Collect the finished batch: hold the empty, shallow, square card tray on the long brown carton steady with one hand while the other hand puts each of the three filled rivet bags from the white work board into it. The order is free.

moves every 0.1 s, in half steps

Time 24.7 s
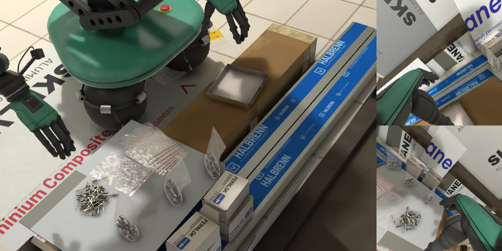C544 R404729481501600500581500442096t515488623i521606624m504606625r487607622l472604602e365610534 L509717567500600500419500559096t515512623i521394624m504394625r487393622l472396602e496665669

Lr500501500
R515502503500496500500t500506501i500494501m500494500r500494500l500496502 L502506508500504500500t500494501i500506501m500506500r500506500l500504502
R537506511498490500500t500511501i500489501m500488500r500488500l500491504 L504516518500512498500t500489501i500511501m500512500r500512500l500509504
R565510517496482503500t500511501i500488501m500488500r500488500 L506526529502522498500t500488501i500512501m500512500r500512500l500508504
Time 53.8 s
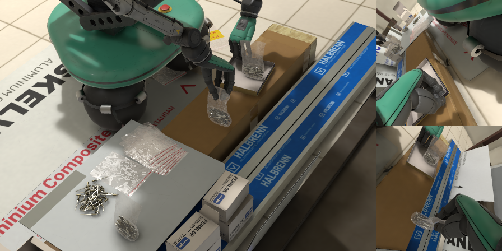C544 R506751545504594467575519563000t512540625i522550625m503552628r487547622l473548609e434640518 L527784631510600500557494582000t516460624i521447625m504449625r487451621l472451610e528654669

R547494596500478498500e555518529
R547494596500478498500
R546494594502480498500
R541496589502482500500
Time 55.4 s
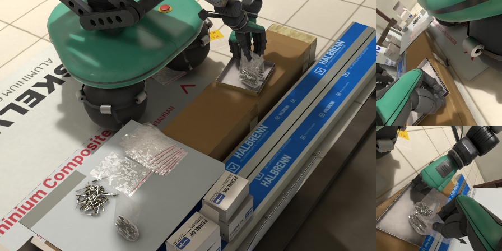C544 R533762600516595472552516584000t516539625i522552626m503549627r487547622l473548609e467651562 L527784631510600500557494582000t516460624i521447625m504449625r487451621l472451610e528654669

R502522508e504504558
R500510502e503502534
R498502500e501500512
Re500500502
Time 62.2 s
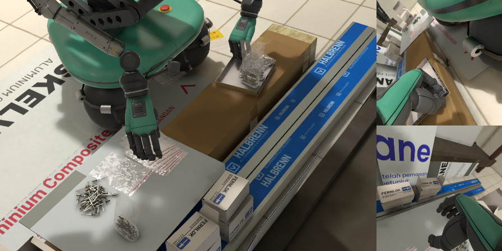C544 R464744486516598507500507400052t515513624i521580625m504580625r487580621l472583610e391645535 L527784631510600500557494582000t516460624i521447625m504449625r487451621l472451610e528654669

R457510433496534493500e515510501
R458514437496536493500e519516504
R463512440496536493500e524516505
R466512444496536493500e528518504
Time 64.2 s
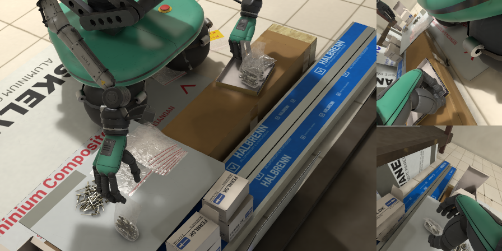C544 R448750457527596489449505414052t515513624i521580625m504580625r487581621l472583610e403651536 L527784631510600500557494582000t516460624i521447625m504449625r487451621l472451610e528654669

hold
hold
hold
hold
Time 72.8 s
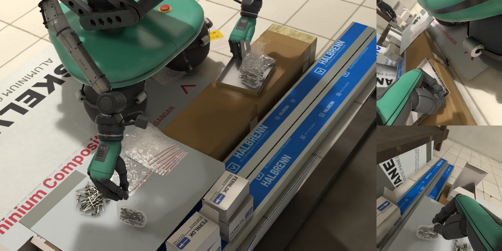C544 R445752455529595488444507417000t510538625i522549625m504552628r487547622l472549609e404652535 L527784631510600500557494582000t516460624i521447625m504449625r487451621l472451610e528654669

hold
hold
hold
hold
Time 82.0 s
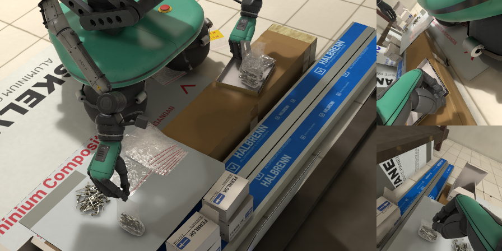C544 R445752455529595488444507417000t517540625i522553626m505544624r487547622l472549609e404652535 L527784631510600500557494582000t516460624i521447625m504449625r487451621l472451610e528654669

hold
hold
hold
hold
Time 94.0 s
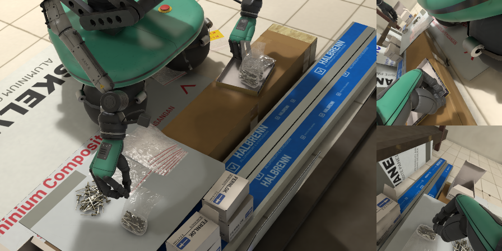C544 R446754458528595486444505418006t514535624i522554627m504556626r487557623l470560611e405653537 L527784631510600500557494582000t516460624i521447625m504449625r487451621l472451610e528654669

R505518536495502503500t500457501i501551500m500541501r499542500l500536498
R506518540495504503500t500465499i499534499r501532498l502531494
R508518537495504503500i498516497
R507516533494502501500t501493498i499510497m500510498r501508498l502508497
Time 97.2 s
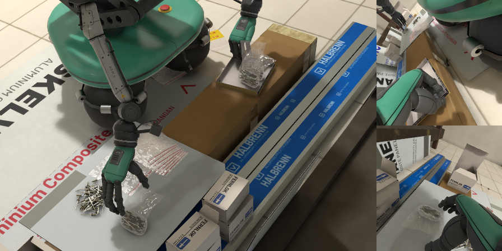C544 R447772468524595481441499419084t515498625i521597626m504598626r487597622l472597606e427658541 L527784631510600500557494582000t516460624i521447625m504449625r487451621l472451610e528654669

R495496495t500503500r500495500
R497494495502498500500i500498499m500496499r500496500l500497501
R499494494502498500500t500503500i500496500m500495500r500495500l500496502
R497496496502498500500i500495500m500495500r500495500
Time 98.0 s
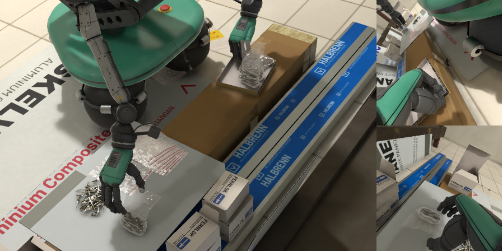C544 R446771466524596484442501419064t515506625i521585625m504585625r487584622l473583611e425658540 L527784631510600500557494582000t516460624i521447625m504449625r487451621l472451610e528654669

R499490496t500504500i500495500m500495500r500495500l499500498
R501490496502498500500t500504500i500495500m500495500r500496500l499498498
R501490496t500504500i500495500m500495500r500495500l499496498
R501488496t500504500i500495500m500495500r500496500l500499499
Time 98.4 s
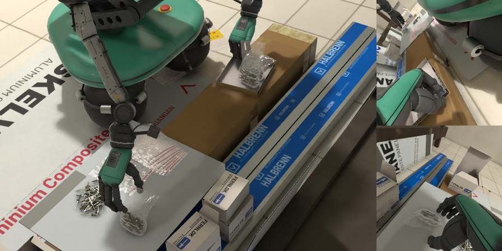C544 R446769465524596486443502418053t515511624i521579625m504579625r488579622l473580609e422658540 L527784631510600500557494582000t516460624i521447625m504449625r487451621l472451610e528654669

R501490496502500500500t500507500i500495500m500495500r500495500l500495500
R501492494502498500500t500504500i500495500m500495500r500495500
R501494494t500506500i500495500m500495500r500495500l500495500
R501494494502498500500i500495500m500495500r500495500l500495500
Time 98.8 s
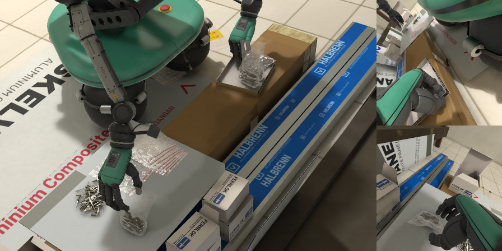C544 R447768464524596487444503417041t515517624i521573625m504573625r488573622l473575609e421657539 L527784631510600500557494582000t516460624i521447625m504449625r487451621l472451610e528654669

R501494494t500507500i500495500m500495500r500495500l500495500
R503496493t500505500i500495500m500495500r500495500l500495500
R503498493502500500500t500505500i500495500m500495500r500495500l500495500
R501498494t500505500i500495500m500495500r500496500l500495500
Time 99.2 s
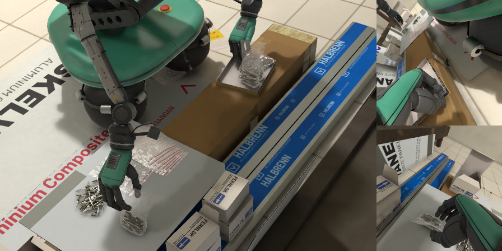C544 R447767462524596488444504417030t515523625i521567625m504568625r488568622l472570609e422657538 L527784631510600500557494582000t516460624i521447625m504449625r487451621l472451610e528654669

R501500494502498500500t500505500i500495500m500495500r500495500l500495500
R499504494t500505500i500495500m500495500r500496500l500496500
R501504496t500505500i500497500l500497500
R500502498502500502500t500503500i500499500m501500500r500498500l500498500
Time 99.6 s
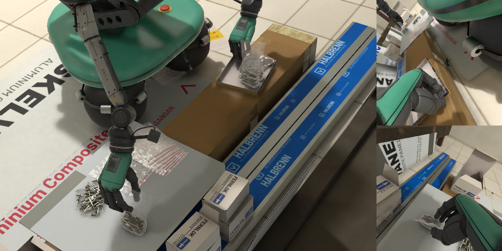C544 R447768461524596490445505417017t515529625i521561626m504561625r488562622l472564609e426656536 L527784631510600500557494582000t516460624i521447625m504449625r487451621l472451610e528654669

Rt500506499i500496499m500499500r500493500l500493500
R498498500500500500500t500502500i500499500r500499500l501500500
R498498502t500504499i500498500r500496500l500496500
Rt500501500i500499500m500498500r500498500l500497500
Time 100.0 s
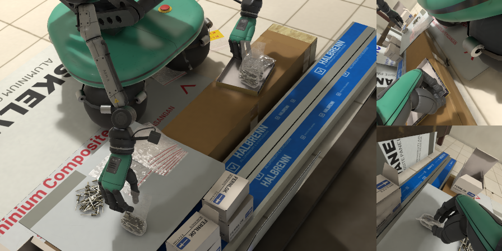C544 R447768460524597490445505417012t515533624i521559625m504560625r488558622l473561609e428655536 L527784631510600500557494582000t516460624i521447625m504449625r487451621l472451610e528654669

Rt500504500i500495500m500495500r500495500l500495500
Ri500495500r500495500l500495500
Rt500504500i500495500m500495500r500495500l500495500
Rt500504500i500495500m500495500r500495500l500495500
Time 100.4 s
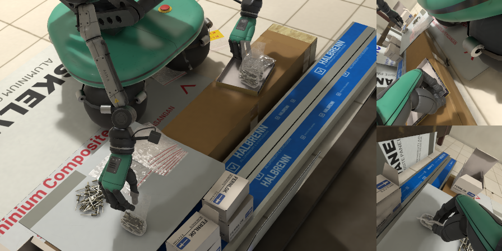C544 R447768460524597490445505417003t515537624i521554626m504555625r487552622l472554609e427655536 L527784631510600500557494582000t516460624i521447625m504449625r487451621l472451610e528654669

Rt500504500i500495500m500495500r500495500l500495500
Rt500505500i500494499m500495500
Rt500506500i500494498m500494500
Rt500508499
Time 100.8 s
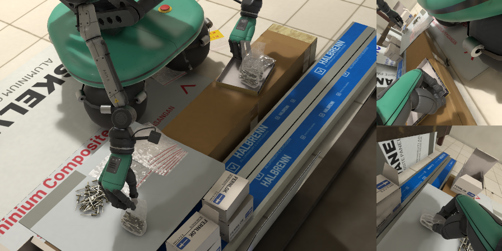C544 R447768460524597490445505417000t515537626i522552626m504550626r487548622l472549609e427655536 L527784631510600500557494582000t516460624i521447625m504449625r487451621l472451610e528654669

Rt501509497i499493497m500498498
Rt502517494i498489496m501496497
Rt503523491i498485494m501494496
hold
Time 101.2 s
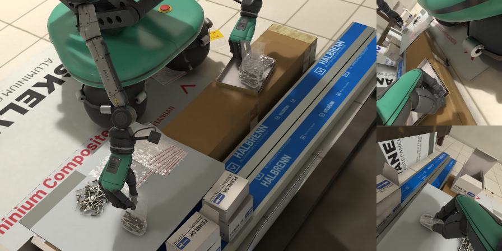C544 R447768460524597490445505417000t514537626i521552626m504550626r487547622l472549609e427655536 L527784631510600500557494582000t516460624i521447625m504449625r487451621l472451610e528654669

hold
hold
Ri496487495
hold
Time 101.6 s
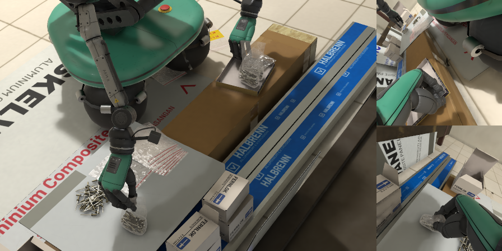C544 R447768460524597490445505417000t516542624i525554627m504550626r487547622l472549609e428655536 L527784631510600500557494582000t516460624i521447625m504449625r487451621l472451610e528654669

hold
hold
hold
hold
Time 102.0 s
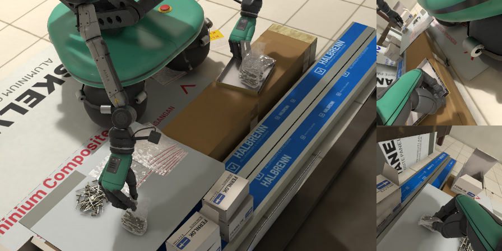C544 R447768460524597490445505417000t517541625i524553627m504551626r487547622l472549609e427655536 L527784631510600500557494582000t516460624i521447625m504449625r487451621l472451610e528654669

hold
hold
hold
hold
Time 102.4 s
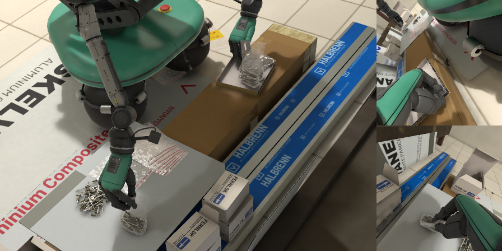C544 R447768460524597490445505417000t509540624i523548625m504554628r487548622l472549609e427655536 L527784631510600500557494582000t516460624i521447625m504449625r487451621l472451610e528654669

hold
hold
hold
hold
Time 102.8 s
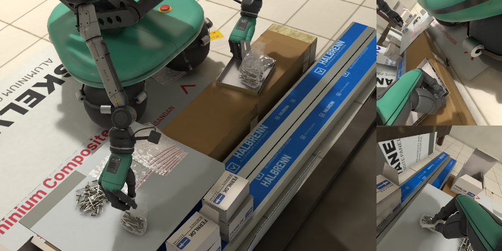C544 R447768460524597490445505417000t508541624i523548625m504555628r487548622l472549609e427655536 L527784631510600500557494582000t516460624i521447625m504449625r487451621l472451610e528654669

hold
hold
hold
hold
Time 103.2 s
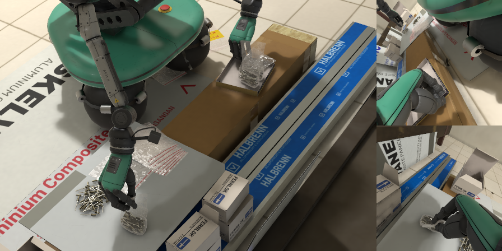C544 R447768460524597490445505417000t508541624i523548625m504556628r487548622l472549609e427655536 L527784631510600500557494582000t516460624i521447625m504449625r487451621l472451610e528654669

Rt508519493
hold
hold
hold
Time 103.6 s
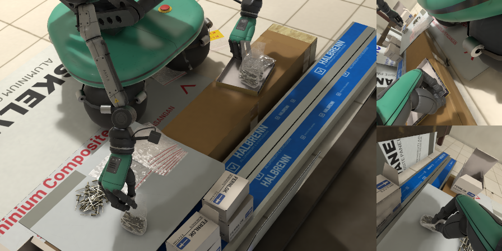C544 R447768460524597490445505417000t508541624i523548625m504556629r487548622l472549609e427655536 L527784631510600500557494582000t516460624i521447625m504449625r487451621l472451610e528654669

hold
hold
hold
hold
hold
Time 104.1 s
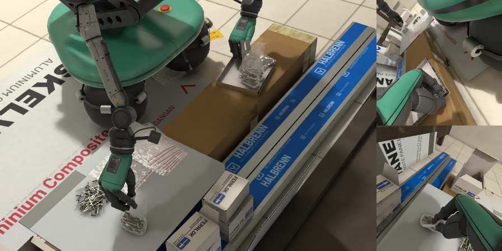C544 R447768460524597490445505417000t508542624i523548625m504556629r487548622l472549609e427655536 L527784631510600500557494582000t516460624i521447625m504449625r487451621l472451610e528654669

hold
hold
hold
hold
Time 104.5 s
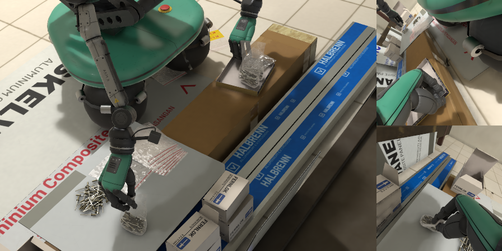C544 R447768460524597490445505417000t508542624i523548625m504557629r487548622l472549609e427655536 L527784631510600500557494582000t516460624i521447625m504449625r487451621l472451610e528654669

hold
hold
hold
hold
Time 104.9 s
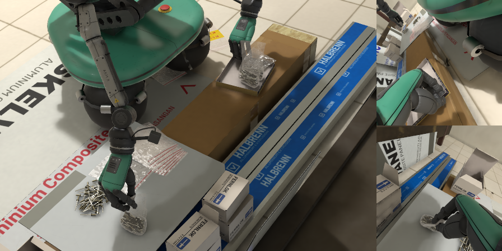C544 R447768460524597490445505417000t508542624i523547625m504556629r487548622l472549609e427655536 L527784631510600500557494582000t516460624i521447625m504449625r487451621l472451610e528654669

hold
hold
hold
hold
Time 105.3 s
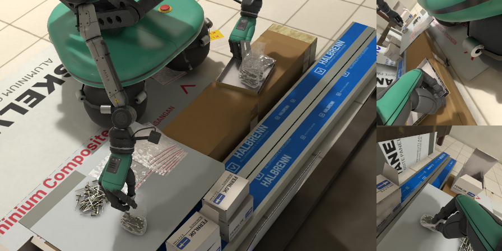C544 R447768460524597490445505417000t508543623i523547625m504557629r487548622l472549609e427655536 L527784631510600500557494582000t516460624i521447625m504449625r487451621l472451610e528654669

hold
hold
hold
hold
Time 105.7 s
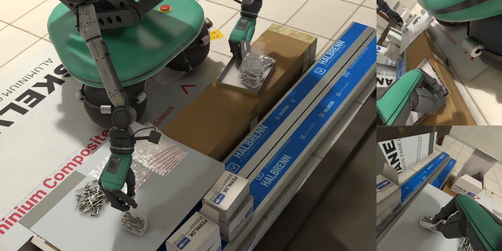C544 R447768460524597490445505417000t507543623i523546624m504557629r487548622l472549609e427655536 L527784631510600500557494582000t516460624i521447625m504449625r487451621l472451610e528654669

hold
R500480498
R499464496
R499454496e432498506
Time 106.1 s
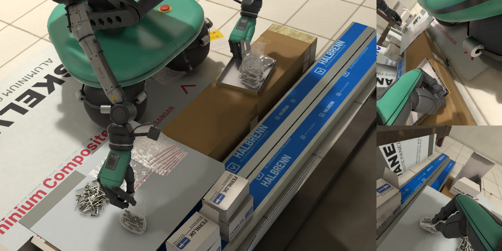C544 R447764460524597490445505417000t509542624i523548625m504557629r487548622l472549609e420656537 L527784631510600500557494582000t516460624i521447625m504449625r487451621l472451610e528654669

R501452496
R501456496
R499464496
R500478498
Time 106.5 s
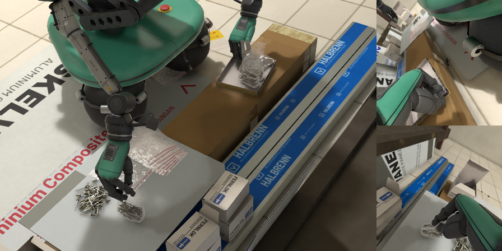C544 R448755459524597490445505417000t506543623i522543623m504557629r487549622l472549609e409655538 L527784631510600500557494582000t516460624i521447625m504449625r487451621l472451610e528654669

hold
R500498500
hold
hold
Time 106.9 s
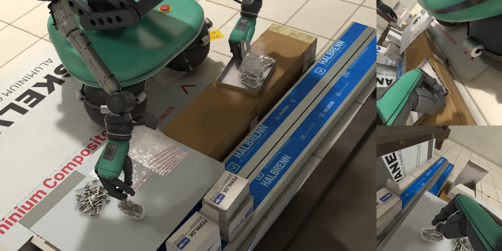C544 R448755459524597490445505417000t507540624i522544624m504555628r487549622l472549609e409654538 L527784631510600500557494582000t516460624i521447625m504449625r487451621l472451610e528654669

hold
hold
hold
hold
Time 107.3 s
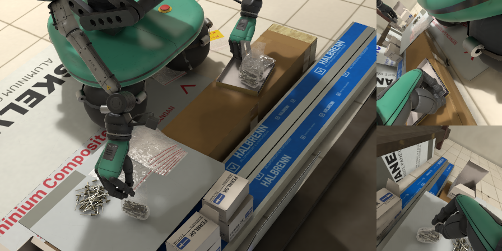C544 R448755459524597490445505417000t508539625i522545624m504553627r487548622l472549609e409654538 L527784631510600500557494582000t516460624i521447625m504449625r487451621l472451610e528654669

hold
hold
hold
hold
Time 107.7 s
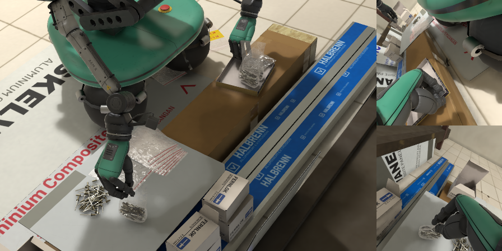C544 R448755459524597490445505417000t508538625i522545624m504552627r487548622l472549609e409654538 L527784631510600500557494582000t516460624i521447625m504449625r487451621l472451610e528654669

hold
hold
hold
hold
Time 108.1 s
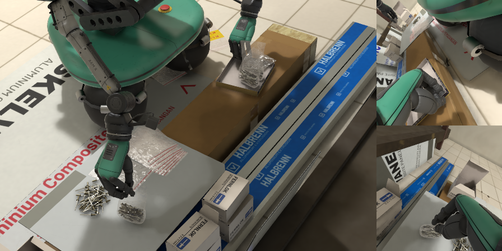C544 R448755459524597490445505417000t508538625i522545624m504552626r487548622l472549609e409654538 L527784631510600500557494582000t516460624i521447625m504449625r487451621l472451610e528654669

hold
hold
hold
hold
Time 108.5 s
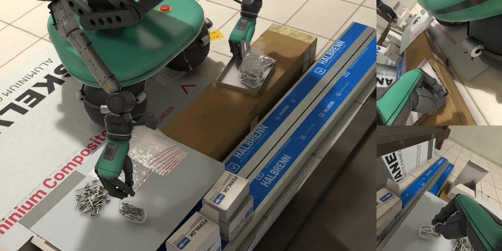C544 R448755459524597490445505417000t507538625i522545624m504552626r487548622l472549609e409654538 L527784631510600500557494582000t516460624i521447625m504449625r487451621l472451610e528654669

hold
hold
hold
hold
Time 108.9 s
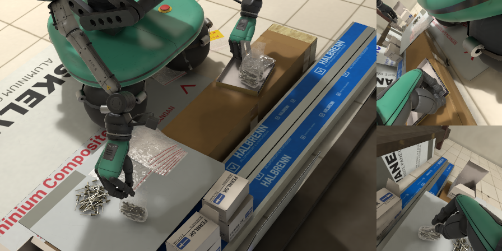C544 R448755459524597490445505417000t507538625i522545624m504552626r487548622l472549609e409654538 L527784631510600500557494582000t516460624i521447625m504449625r487451621l472451610e528654669

hold
hold
hold
hold
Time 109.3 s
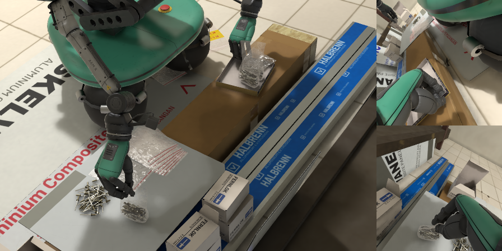C544 R448755459524597490445505417000t507538625i522545624m504552626r487548622l472549609e409654538 L527784631510600500557494582000t516460624i521447625m504449625r487451621l472451610e528654669

hold
hold
hold
hold
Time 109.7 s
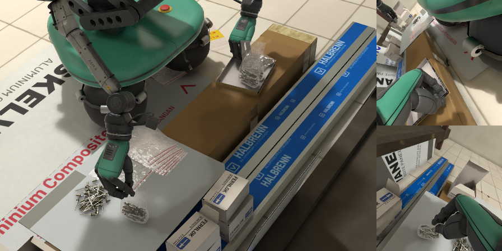C544 R448755459524597490445505417000t507538625i522545624m504552626r487548622l472549609e409654538 L527784631510600500557494582000t516460624i521447625m504449625r487451621l472451610e528654669

hold
hold
hold
hold
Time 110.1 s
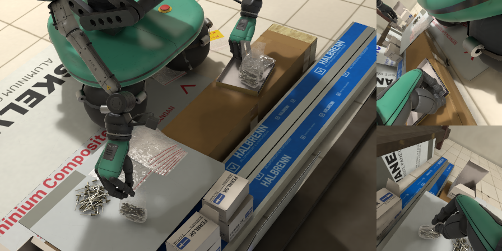C544 R448755459524597490445505417000t509541624i523547625m504554628r487548622l472549609e409654538 L527784631510600500557494582000t516460624i521447625m504449625r487451621l472451610e528654669

hold
hold
hold
hold
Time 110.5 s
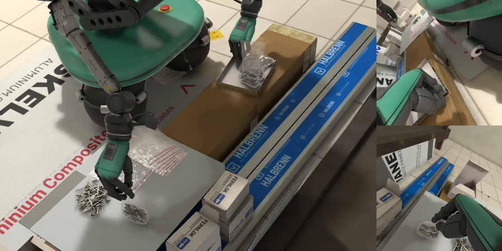C544 R448755459524597490445505417000t509545623i524550626m503558629r487548622l472549609e409654538 L527784631510600500557494582000t516460624i521447625m504449625r487451621l472451610e528654669

hold
hold
hold
hold
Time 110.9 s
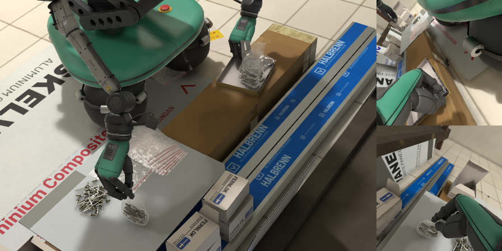C544 R448755459524597490445505417000t510543623i524551626m503556628r487548622l472549609e409654538 L527784631510600500557494582000t516460624i521447625m504449625r487451621l472451610e528654669

hold
hold
hold
R500512502
